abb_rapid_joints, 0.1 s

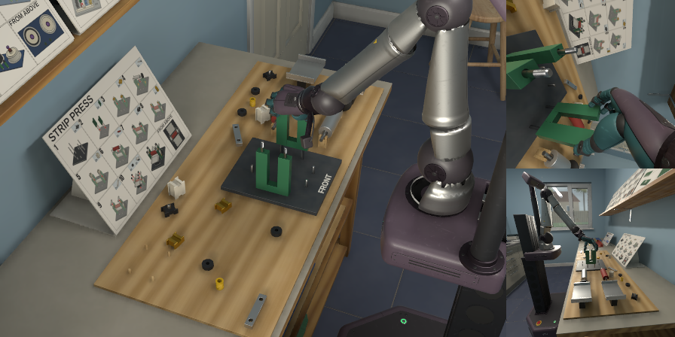R joints 13 11 6 132 -113 29 81, 458 -152 170, 3 -65 -76, 100 3 2, 78, tips 15 0 126, 21 90 126, 4 98 126, -13 90 122, -27 92 108. Torso joints 654. Base. Camera 15 1202 1237, 28 -70 -66, -93 -38 0
MoveAbsJ [12.6,10.9,6.3,131.8,-112.9,28.7,81.3], vmax, fine, tool0;
g_MoveTo 78.2;
Set_thumb [15.3,0.4,126.0];
Set_index [20.8,89.5,125.9];
Set_middle [3.9,97.7,125.8];
Set_ring [-12.8,89.7,121.7];
Set_little [-27.4,92.5,108.0];
Set_torso [654.2];
Set_base [0.0,0.0,0.0];

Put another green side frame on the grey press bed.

MoveAbsJ [13.1,14.4,7.0,132.6,-119.0,31.0,88.2], vmax, fine, tool0;
g_MoveTo 63.6;
Set_thumb [14.0,28.6,126.2];
Set_index [19.0,76.5,125.5];
Set_middle [4.1,81.8,125.3];
Set_ring [-10.7,88.2,121.8];
Set_little [-27.4,92.6,108.4];
Set_base [0.0,0.1,0.0];
